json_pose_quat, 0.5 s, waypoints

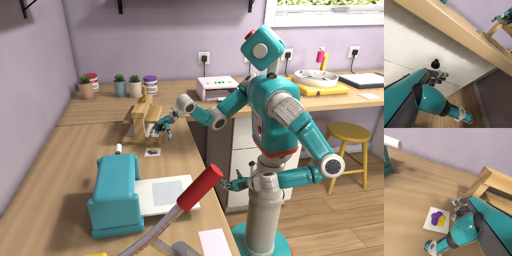R 480 -6 865, 24 47 -85, 89 -46 0, 46, tips 10 -7 79, 10 69 80, 4 29 49, -7 27 44, -14 25 39. L 227 102 728, 20 -96 -19, -89 -26 36, 63, tips 10 8 81, 14 -69 82, 3 -70 83, -8 -70 80, -19 -69 68. Camera 528 893 1360, -17 -88 -45, -98 19 0
{"right": {"position": [0.480, -0.006, 0.865], "rotation": [0.143, -0.820, -0.502, -0.234], "gripper": 0.046, "thumb": [0.010, -0.007, 0.079], "index": [0.010, 0.069, 0.080], "middle": [0.004, 0.029, 0.049], "ring": [-0.007, 0.027, 0.044], "little": [-0.014, 0.025, 0.039]}, "left": {"position": [0.227, 0.102, 0.728], "rotation": [0.487, 0.680, -0.364, 0.410], "gripper": 0.063, "thumb": [0.010, 0.008, 0.081], "index": [0.014, -0.069, 0.082], "middle": [0.003, -0.070, 0.083], "ring": [-0.008, -0.070, 0.080], "little": [-0.019, -0.069, 0.068]}}

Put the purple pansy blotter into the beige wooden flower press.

{"right": {"position": [0.511, -0.007, 0.804], "rotation": [0.144, -0.739, -0.637, -0.166], "gripper": 0.047, "ring": [-0.006, 0.026, 0.044], "little": [-0.014, 0.025, 0.040]}, "left": {"position": [0.227, 0.102, 0.727], "rotation": [0.486, 0.680, -0.364, 0.410]}}
